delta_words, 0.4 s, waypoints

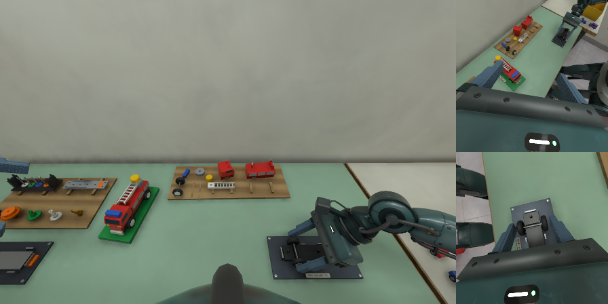R 169 466 192, -60 80 1, 0 0 100, 69. L -335 231 175, 73 57 38, 43 6 -90, 110. Base. Head 0 40. Camera 509, 0 64 77, 100 0 0

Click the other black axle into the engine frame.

R left 9 up 37 away 6 B500500500 E501500
